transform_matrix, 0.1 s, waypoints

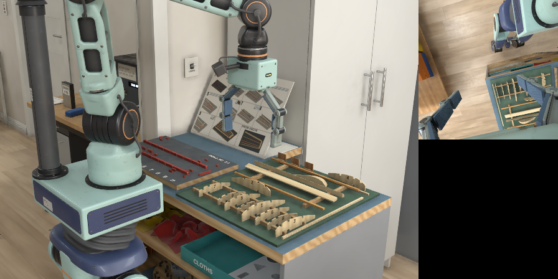R 218 -282 312, 0 0 -100, -2 100 0, 138. Base. Camera -591 -1082 701, 62 72 -33, 76 -65 -1
matrix: -1.000 -0.022 0.000 0.218 -0.022 1.000 0.001 -0.282 0.000 0.001 -1.000 0.312; gripper: 0.138
base: 0.000 0.000 0.000

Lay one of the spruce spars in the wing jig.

matrix: -0.992 -0.128 0.000 0.274 -0.128 0.992 0.001 -0.263 0.000 0.001 -1.000 0.292; gripper: 0.098
base: -0.001 0.000 0.000
